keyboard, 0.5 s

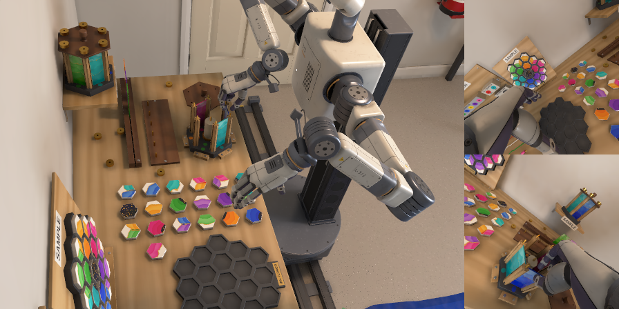R 101 1043 1149, -13 99 0, -98 -13 -15, 4, tips 15 33 124, 16 60 125, 6 43 74, -10 40 66, -21 39 59. L 160 890 685, 0 100 0, 98 0 21, 96, tips 15 12 123, 21 -106 124, 4 -106 125, -13 -107 122, -28 -104 102. Base. Camera 1197, 8 74 67, 99 -11 0

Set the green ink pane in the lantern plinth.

R> a73 r26 w19 k1 q1 j4 thumb 0 -3 2 index 0 3 1 middle 0 0 1 ring -1 0 1 little 0 0 1
